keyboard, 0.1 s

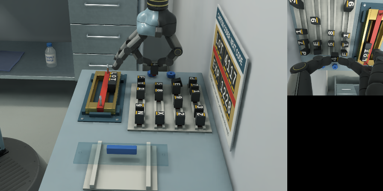R 42 481 976, -1 100 -1, -100 -1 3, 16, tips 0 -22 158, 30 114 165, 0 18 160, -30 114 165. Base. Camera 572, 1 52 85, 100 -2 0

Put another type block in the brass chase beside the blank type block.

> a23 r1 s10 j1 x15 thumb 0 1 -1 index 0 -2 2 middle 0 -1 -1 ring 0 -3 1
